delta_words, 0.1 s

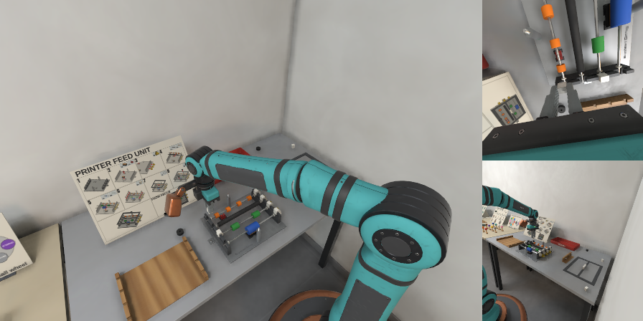R -132 686 598, 1 100 1, 57 0 -82, 17. Camera 793, -1 61 79, 100 1 0

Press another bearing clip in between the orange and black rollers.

R left 7 down 16 near 8 tipaway 0 close 17
